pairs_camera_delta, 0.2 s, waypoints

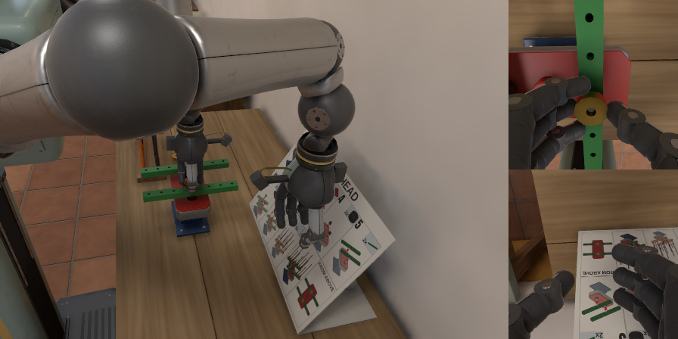R 78 103 647, -8 80 60, -30 -59 75, 34, tips 0 -26 145, 23 25 147, 0 26 147, -23 25 147. L -155 31 918, -8 80 59, 19 60 -78, 24, tips 0 20 144, 23 -11 145, 0 -22 147, -23 -13 145. Base. Camera 746, 8 -80 -59

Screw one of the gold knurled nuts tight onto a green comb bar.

R: position x=+0 y=+0 z=+0 grip=+1 thumb thumb_x=+0 thumb_y=+0 thumb_z=+0 index index_x=+0 index_y=+1 index_z=+0 middle middle_x=+0 middle_y=+0 middle_z=+0 ring ring_x=+0 ring_y=-1 ring_z=+0 | L: position x=+0 y=-1 z=+1 rotation rx=-2.7 ry=+23.8 rz=+17.3 grip=-14 thumb thumb_x=+0 thumb_y=-11 thumb_z=-4 index index_x=+0 index_y=-1 index_z=+0 middle middle_x=+0 middle_y=+10 middle_z=-3 ring ring_x=+0 ring_y=+0 ring_z=+0 | base forward=+0 left=+0 turn_left=+0.0
